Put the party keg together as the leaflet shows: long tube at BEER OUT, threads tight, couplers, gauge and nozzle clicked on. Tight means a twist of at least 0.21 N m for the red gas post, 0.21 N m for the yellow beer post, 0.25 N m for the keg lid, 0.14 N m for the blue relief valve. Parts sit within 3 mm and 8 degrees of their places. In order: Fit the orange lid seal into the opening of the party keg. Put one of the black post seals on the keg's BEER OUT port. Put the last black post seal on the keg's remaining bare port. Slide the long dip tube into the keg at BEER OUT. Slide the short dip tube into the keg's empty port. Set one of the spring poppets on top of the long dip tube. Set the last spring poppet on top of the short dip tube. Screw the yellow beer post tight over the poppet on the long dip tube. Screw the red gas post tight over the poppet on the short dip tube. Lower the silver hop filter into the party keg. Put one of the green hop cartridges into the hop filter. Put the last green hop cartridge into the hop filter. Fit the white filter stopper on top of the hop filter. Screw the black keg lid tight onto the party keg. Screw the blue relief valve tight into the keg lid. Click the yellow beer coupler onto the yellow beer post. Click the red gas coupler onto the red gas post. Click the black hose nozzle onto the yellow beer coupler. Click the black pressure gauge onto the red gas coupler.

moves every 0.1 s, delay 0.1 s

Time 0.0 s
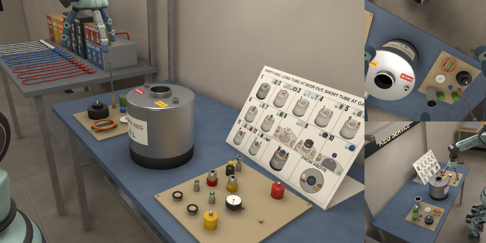C526 R438546472500600501444500583142t500418647i571541647m429541647e420475387

hold
B502502500
B506507501
B511513502
B516519503
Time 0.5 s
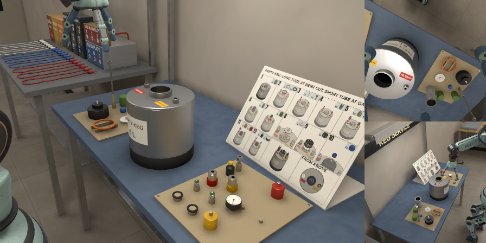C526 R438546474501600501444499583142t500418647i571541647m429541647e420475388

B521525503
B524529504
B527532505
B528534505
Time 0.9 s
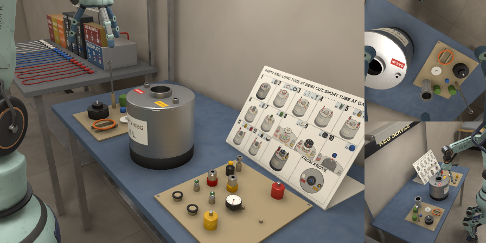C526 R438546489500600501443500582142t500418647i571541647m429541647e421475401

B528534505
B527533504
B526530504
B523526504
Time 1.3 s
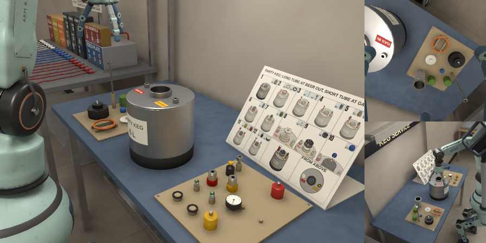C526 R438546509501600501442500581142t500418647i571541647m429541647e422475421

B518522503
B513517502
B509511502
hold
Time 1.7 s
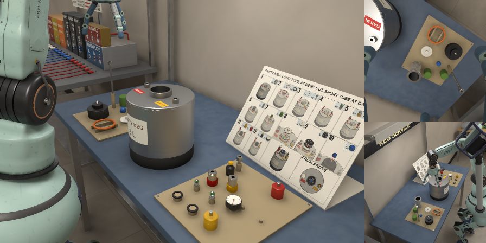C526 R438546521500600501441500581142t500418647i571541647m429541647e423475434

hold
hold
hold
hold
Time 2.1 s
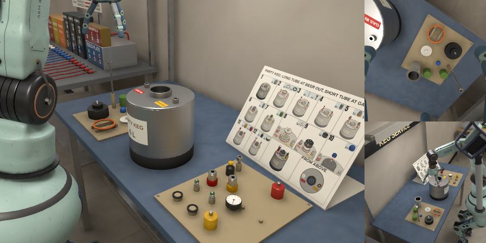C526 R438546521500600501441500581142t500418647i571541647m429541647e423475436

hold
hold
hold
hold
R499503500t500505500i495497500m505497500
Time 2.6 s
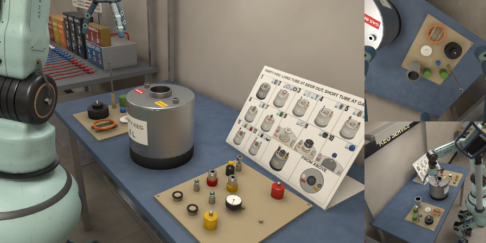C526 R438546521500600501441500581142t500418647i571541647m429541647e423475436

R497508500t500512500i490494500m510494500
R493519501i490494500m510494500
R491531501500499500500t500509499i491495499m509495499
R489542501500496500500t500506500i491495500m509495500
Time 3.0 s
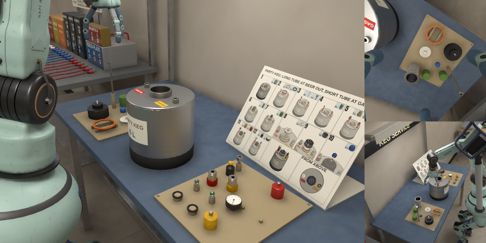C526 R436552522501600501441500581124t500430647i560535647m440535647e423475436

R488548501500492500500t500506500i491495500m509495500
R488550501500489501500t500506500i496498500m504498500
R489549501501487501500t500507500i496498500m504498500
R490549501501485500500t500499500i495497500m505497500
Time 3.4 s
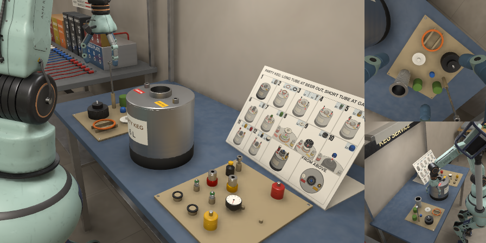C526 R431573522500600500431500572106t500438647i552530647m448530647e424476441

R491549500500484500500t500511500i479488498m521488498
R491550500500485500500t500503500i499500500m501500500
R491550501501486500500t500507500i496498500m504498500
R492549501501487500500t500498500i510506500m490506500
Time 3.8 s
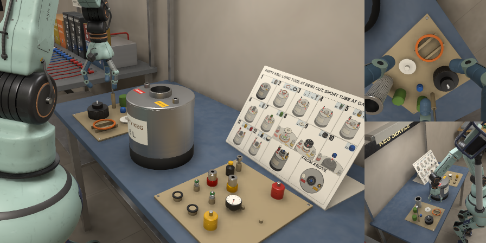C526 R427596523500600500416500554086t500444647i542525647m458525647e424480452

R494548500501489500500
R495546500501492500500i506503500m494503500
R497542500500495500500
R498530500
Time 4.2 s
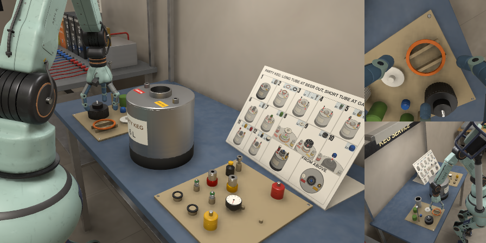C526 R424616523500600501409500541098t500443647i549529647m451529647e425487464

R499518499
R500508499
hold
hold
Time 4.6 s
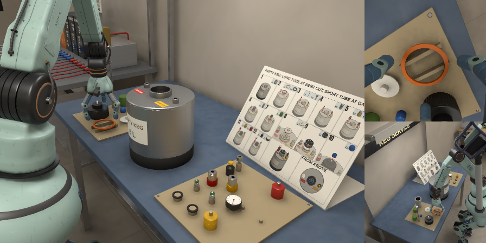C526 R424624523500600501408500540099t500443647i550529647m450529647e426491471

R500500500
R500501500
R501506500
R501512499
R501517500
R500518500
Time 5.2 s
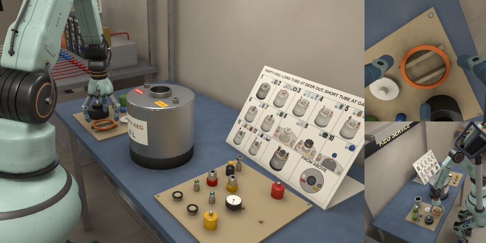C526 R424626523500600500408500540099t500443647i550529647m450529647e426493472

R500515500
R500510499
R500505500
hold
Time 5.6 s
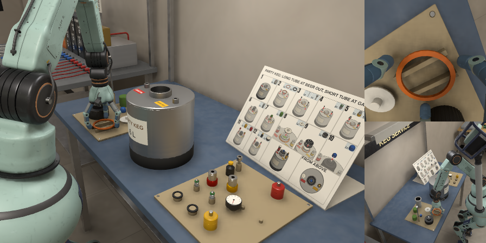C526 R424633523500600500408500540099t500443647i550529647m450529647e427496477

hold
hold
Rt500510500i491495500m509495500
hold
hold
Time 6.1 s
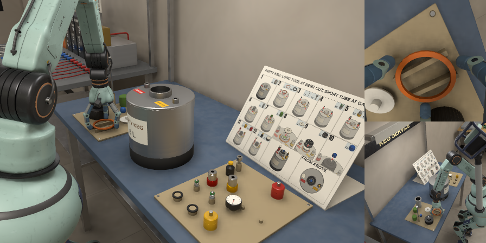C526 R424633523500600501408500540090t500448647i546527647m454527647e427497477

Rt500504500i496497500m504497500
Rt500506499i493496499m507496499
Rt500509498i490494499m510494499
Rt500510497i488493498m512493498
Rt500511497i487493498m513493498
Rt500511498
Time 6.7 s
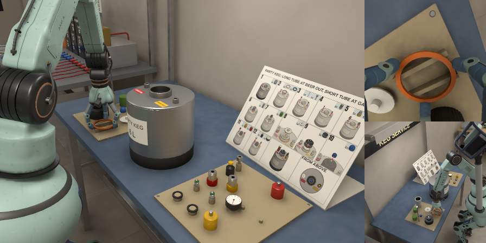C526 R424633523500600501408500540082t500452646i543525647m457525647e427497477

Rt500512499
hold
hold
R500494500
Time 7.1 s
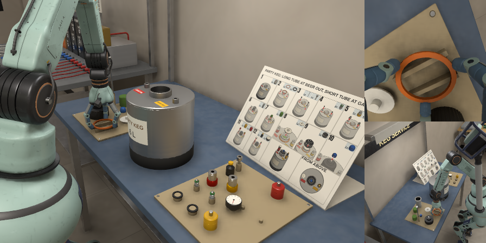C526 R424633523500600501408500540082t500453646i543525647m457525647e427497477

R501485500
R502471499
R504460497500501500500
R508452494500505500500
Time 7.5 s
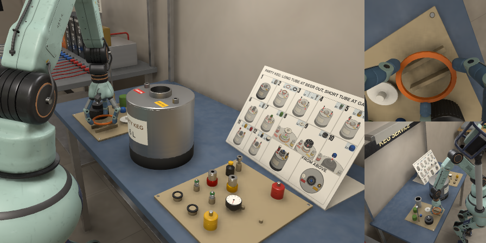C526 R425626523500600501408500540082t500453646i543525647m457525647e426493472

R513449491500509500500
R517450488500513500500
R521453486499517500500
R526457483499520500500
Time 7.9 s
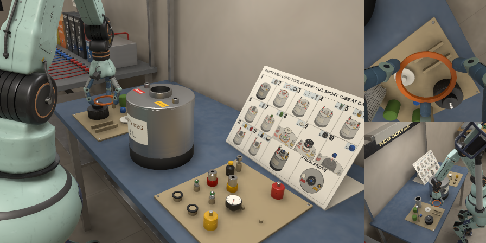C526 R430605519500600502414499551082t500453646i543525647m457525647e426482455

R530460480499522500500
R533463477499525500500
R536467476499526500500
R538472475500525500500
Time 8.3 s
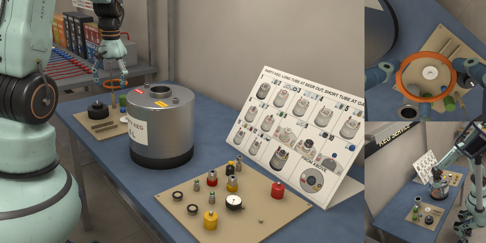C526 R443586510500600501436499577082t500453646i543525647m457525647e426476439

R540476473499524500500
R541479471499523500500
R544483470499521499500
R544489470499517499500
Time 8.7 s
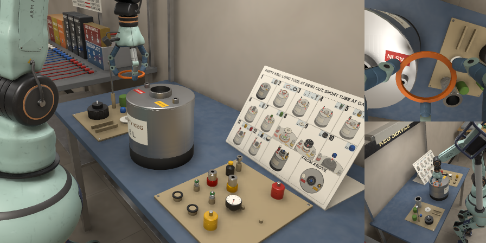C526 R460575498499600502468498595082t500453646i543525647m457525647e424474429

R543495471499513499500
R538503474499508499500
R530510479499504500500
R518513488
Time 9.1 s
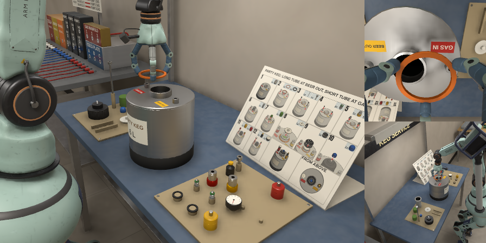C526 R478572486500600501487498599082t500453646i543525647m457525647e424474428

R507514496
R501509500
R500503500
R500501500500500499500
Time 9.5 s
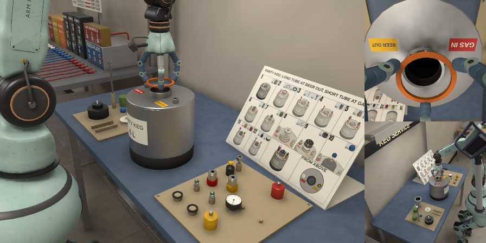C526 R483577483499600501488499599082t500453646i543525647m457525647e427474430

R500500500
R500500500
R500503498
R500507496501500500500
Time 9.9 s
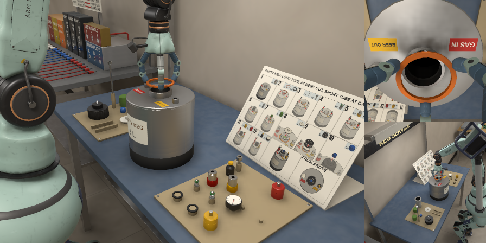C526 R483577483500600501488499599082t500453646i543525647m457525647e427474430

R500508496
R500508497
R500507499
R500505500
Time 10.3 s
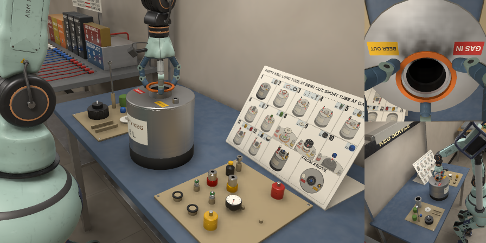C526 R483581481500600502488498599082t500453646i543525647m457525647e427474430

R500504500
R500504500
hold
hold
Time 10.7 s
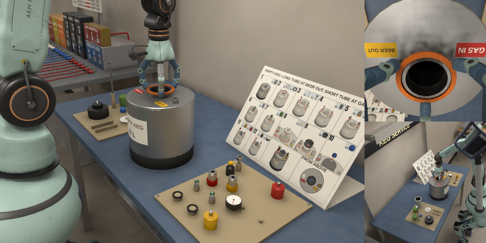C526 R483583481500600502488498599082t500453646i543525647m457525647e428475431

hold
R500502500
R500504500
R500505500
R500504500
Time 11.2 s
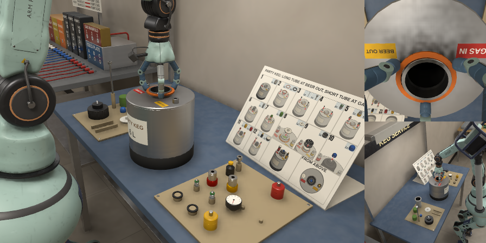C526 R483584481500600502488498599082t500453646i543525647m457525647e428475431

hold
R500501500
hold
hold
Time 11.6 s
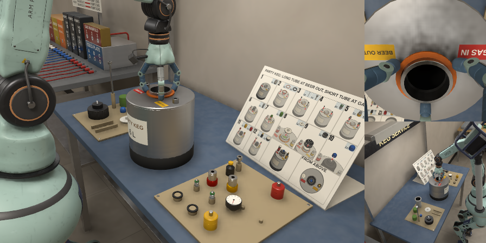C526 R483585481500600502488498599082t500453646i543525647m457525647e429475431

R500499500t500500501i498498500m502498500
Rt500500501i499499500m501499500
R500499500t500499500i501501500m499501500
R500498500t500498499i502502500m498502500
Rt500496499i504503500m496503500
R500498500t500493500i505503500m495503500
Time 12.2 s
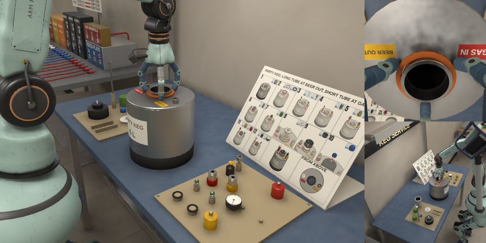C526 R483584481500600502488498599086t500451646i545526647m455526647e428475431

R500495500i503501500m497501500
R500492500t500497500m499500500
R500491500i500499500
R500491500
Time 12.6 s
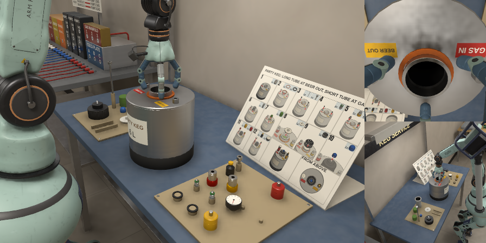C526 R483582481500600502488498599096t500444646i548528647m451528647e427475430

R500494500
hold
hold
hold
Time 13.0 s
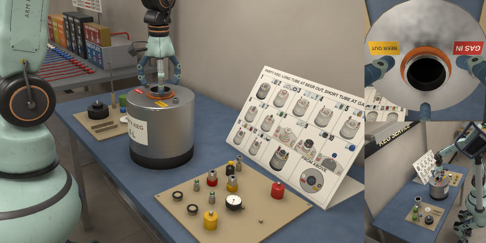C526 R483580481500600502488498599096t500445646i549528647m451528647e426474429

R501495497t500512500i490494500m510494500
R502489491
R505486478500501500500t500511500i490494500m510494500
R508486465500502500500t500511500i490494500m510494500
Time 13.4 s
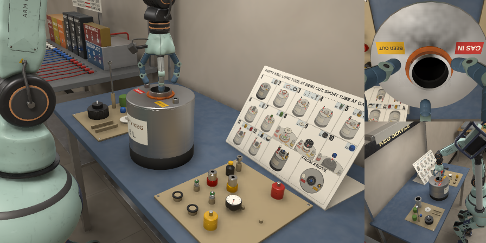C526 R484577478500600502489498599077t500455646i541523647m459524647e425474428

R510491455499504500500t500511500i489494500m510494500
R511498450499507500500t500511500i489494500m511494500
R512505448499510500500t500504500i496498500m504498500
R511511449499512500500t500506499i492495498m508495498
